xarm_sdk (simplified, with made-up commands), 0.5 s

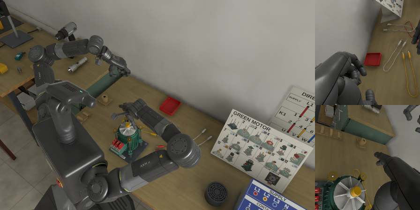R 322 47 261, -1 0 -100, 27 96 0, 96, tips -2 -12 120, 26 138 103, 4 131 118, -15 130 111, -36 120 90. L 420 254 350, -1 0 -100, -82 57 0, 18, tips 17 -24 106, 17 -70 108, 6 -44 74, -10 -40 66, -21 -39 60. Base. Camera -84 -583 1225, 46 48 -75, 76 -65 5
right.set_servo_cartesian([322.1, 47.3, 260.5, 179.8, -0.5, 164.2])
right.set_gripper_position(850)
right.move_thumb(-2.5, -12.2, 120.1)
right.move_index(26.0, 138.3, 103.2)
right.move_middle(3.8, 131.2, 118.2)
right.move_ring(-15.4, 130.1, 110.7)
right.move_little(-35.8, 119.6, 89.8)
left.set_servo_cartesian([420.5, 254.0, 350.3, 179.9, -0.3, -124.8])
left.set_gripper_position(158)
left.move_thumb(16.9, -24.0, 106.0)
left.move_index(17.0, -70.0, 108.1)
left.move_middle(6.4, -43.7, 74.0)
left.move_ring(-9.9, -40.1, 66.0)
left.move_little(-21.1, -38.9, 59.7)
base.move(0.0, 0.0, 0.0)

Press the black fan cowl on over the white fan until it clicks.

right.set_servo_cartesian([349.9, -48.9, 267.0, 180.1, -1.4, 160.1])
right.move_thumb(-3.0, -12.4, 120.3)
right.move_index(26.1, 138.5, 103.5)
right.move_middle(3.8, 131.4, 118.1)
right.move_ring(-15.7, 129.8, 110.7)
right.move_little(-36.8, 121.7, 86.7)
left.set_servo_cartesian([419.9, 252.9, 350.8, 179.8, -0.3, -124.8])
left.move_thumb(16.6, -24.0, 106.5)
left.move_index(16.9, -70.1, 108.5)
left.move_middle(6.4, -43.7, 74.1)
left.move_ring(-10.0, -40.3, 66.0)
left.move_little(-21.0, -39.1, 59.1)
base.move(-0.2, 0.0, 0.0)
